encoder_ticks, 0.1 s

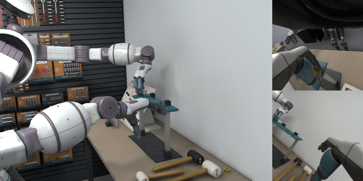R joints -16 57 28 130 52 -28 12, 564 -423 301, 55 15 -82, 79 21 57, 119, tips 21 -14 152, 30 130 154, 6 130 155. L joints 100 33 -83 64 119 -96 -101, 770 177 293, 1 -1 -100, 68 73 0, 18, tips 22 -38 153, 30 -77 155, 6 -76 154. Torso joints 513. Base. Camera 114 -1455 693, 35 91 -22, 93 -37 -4
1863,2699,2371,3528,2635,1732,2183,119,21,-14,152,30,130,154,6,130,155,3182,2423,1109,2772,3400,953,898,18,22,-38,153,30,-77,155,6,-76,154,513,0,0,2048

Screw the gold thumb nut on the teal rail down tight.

1862,2699,2372,3529,2635,1732,2182,119,21,-14,152,30,130,154,6,130,155,3190,2380,1100,2726,3374,861,777,19,22,-37,153,30,-77,155,6,-77,154,513,0,0,2048
